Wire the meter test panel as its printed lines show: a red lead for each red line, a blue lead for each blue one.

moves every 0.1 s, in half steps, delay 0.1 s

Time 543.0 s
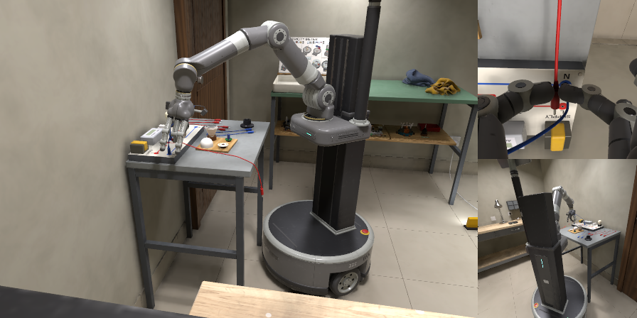C523 R436631598475597501480496402004t500484659i530595676m500511661r470595676e539530635

R488536511508500526500
R494524506505500514500
R497520503t500509495m500486492
R500522503t500507496i500499501m500490495r500499500
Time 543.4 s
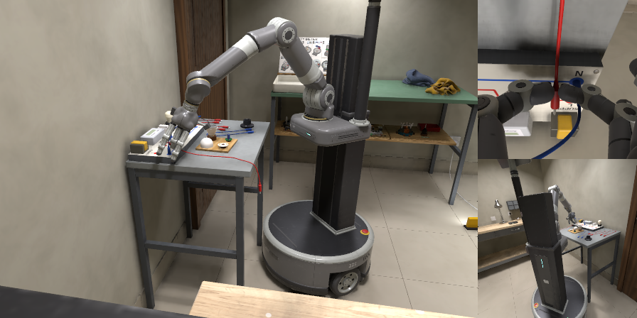C523 R433637600460591506480497402004t500484659i530595676m500511661r470595676e542530631

R501518501t500505497m500492496
R500512500
hold
R500502500r500501500
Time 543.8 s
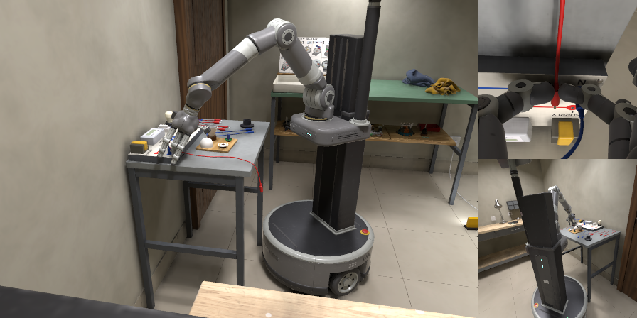C523 R433641600459591506480498402004t500484659i530594677m500511661r470593676e541531630

hold
R500502500
hold
Rt500506497i500501499
